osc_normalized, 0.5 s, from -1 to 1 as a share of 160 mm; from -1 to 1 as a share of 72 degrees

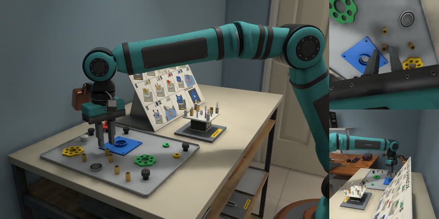R 609 635 50, 0 0 -100, 17 99 0, 22. Base. Camera -6 1088 399, 62 -72 -32, -76 -65 0

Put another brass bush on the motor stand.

[0.000, -0.007, -0.143, 0.000, 0.000, 0.000, 0.59, 0.000, 0.000, 0.000]
